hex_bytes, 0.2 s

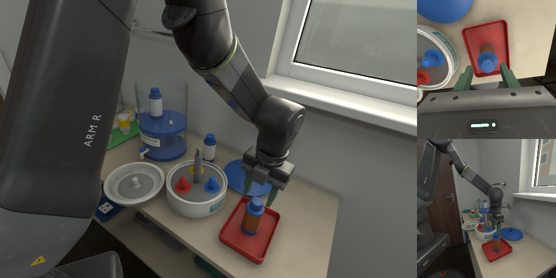R 161 412 372, 0 100 0, 79 0 -62, 54. Base. Camera 1297, 4 55 83, 100 -8 0

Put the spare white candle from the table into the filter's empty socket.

8B36E07AD80280866E824800800800
